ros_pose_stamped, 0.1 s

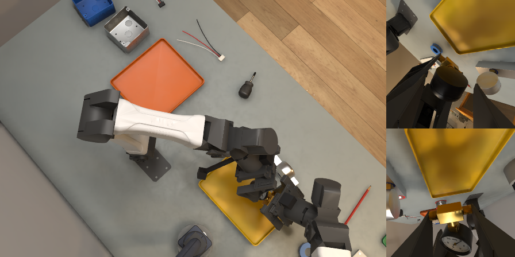R 218 -55 902, -18 71 -68, -98 -20 6, 59. L 210 2 944, 10 -74 -66, 74 50 -45, 73. Camera 40 53 1970, 15 16 -98, 74 -68 0
right_pose: {position: {x: 0.2181, y: -0.0548, z: 0.9021}, orientation: {x: -0.703, y: 0.589, z: 0.325, w: 0.231}}
right_gripper: {position: 0.0593}
left_pose: {position: {x: 0.2103, y: 0.0022, z: 0.9437}, orientation: {x: 0.356, y: 0.840, z: -0.355, w: 0.207}}
left_gripper: {position: 0.0732}

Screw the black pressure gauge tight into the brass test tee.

right_pose: {position: {x: 0.2180, y: -0.0550, z: 0.9020}, orientation: {x: -0.703, y: 0.589, z: 0.325, w: 0.231}}
right_gripper: {position: 0.0493}
left_pose: {position: {x: 0.2118, y: 0.0002, z: 0.9474}, orientation: {x: 0.162, y: 0.895, z: -0.397, w: 0.126}}
